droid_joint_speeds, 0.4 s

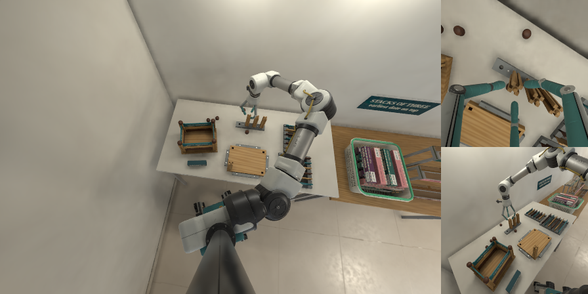R joints -61 130 28 74 -58 61 -57, 575 -429 166, -1 0 -100, -47 -88 0, 43, tips 0 -27 199, 24 14 199, -24 14 199. Torso joints 453. Base. Camera 34 -31 1134, 36 -12 -92, -34 -94 0

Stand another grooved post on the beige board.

[-0.11, 0.26, -0.47, -0.05, 0.51, -0.45, -0.23, 0.75, 0.000, 0.000, 0.000, 0.000, 0.000, 0.000, 0.000, 0.000, 0.000, 0.002, 0.000, 0.000, 0.000]
